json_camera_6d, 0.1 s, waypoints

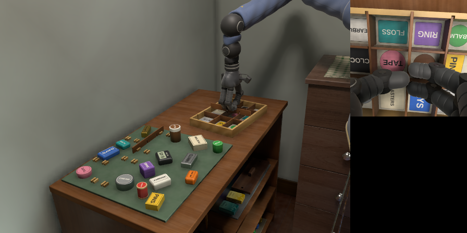R 255 -39 1390, 10 90 43, -65 39 -65, 0, tips 0 -11 159, 15 9 160, -15 9 160. Camera 597, -7 -91 -40
{"arm": {"position": [0.255, -0.039, 1.390], "rotation": [0.755, 0.216, -0.619, -0.648, 0.389, -0.654], "gripper": 0.000, "thumb": [0.000, -0.011, 0.159], "index": [0.015, 0.009, 0.160], "middle": [-0.015, 0.009, 0.160]}}

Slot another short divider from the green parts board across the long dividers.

{"arm": {"position": [0.256, -0.029, 1.394], "rotation": [0.754, 0.211, -0.622, -0.649, 0.388, -0.655], "gripper": 0.000, "thumb": [0.000, -0.002, 0.154], "index": [0.015, 0.001, 0.155], "middle": [-0.015, 0.002, 0.156]}}
